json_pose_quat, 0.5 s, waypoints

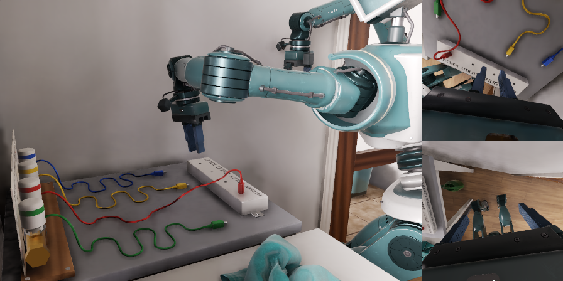R 342 -87 236, 0 0 -100, 0 -100 0, 110. L 388 353 121, -15 -7 -99, 97 -19 -13, 28. Base. Camera -273 1049 418, 63 -72 -28, -75 -66 0
{"right": {"position": [0.342, -0.087, 0.236], "rotation": [0.000, -1.000, 0.000, 0.000], "gripper": 0.110}, "left": {"position": [0.388, 0.353, 0.121], "rotation": [0.019, -0.767, -0.636, 0.081], "gripper": 0.028}, "base": [0.000, 0.000, 0.000]}

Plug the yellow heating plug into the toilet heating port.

{"left": {"position": [0.433, 0.369, 0.065], "rotation": [-0.156, -0.800, -0.530, 0.234]}}
